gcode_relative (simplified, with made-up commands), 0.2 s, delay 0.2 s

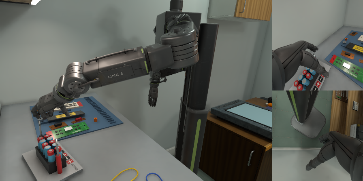R 86 -249 804, -5 -60 -80, 10 79 -60, 81, tips 13 -10 103, 18 89 104, 3 90 105, -11 90 102, -24 88 86. L 541 435 1008, 6 -46 -88, -99 -10 -2, 79, tips 13 5 105, 20 -86 105, 6 -88 106, -8 -33 55, -18 -33 49. Base. Camera 302 1015 1285, -6 -95 -31, -100 5 3

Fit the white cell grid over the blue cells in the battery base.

T2 G91 G1 X14.9 Y-44.5 Z-7.7 A3.1 B0.9 C2.6 S76.8
T2 M100 (thumb) 0.0 13.2 -2.1
T2 M100 (index) -0.1 -4.3 -0.6
T2 M100 (middle) 0.0 -3.0 -0.5
T2 M100 (ring) 0.0 0.0 3.0
T2 M100 (little) -0.5 -0.1 2.6
